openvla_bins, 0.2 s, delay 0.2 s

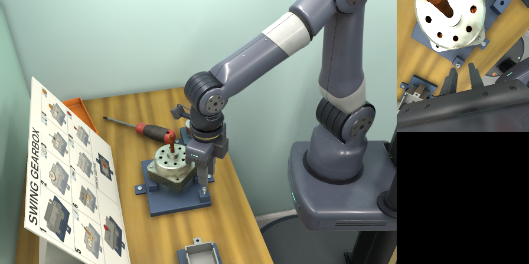R 19 97 996, 2 77 64, 43 -58 69, 26. Base. Camera 791, -1 -77 -63

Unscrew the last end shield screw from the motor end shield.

128 117 133 127 106 110 61 128 128 128
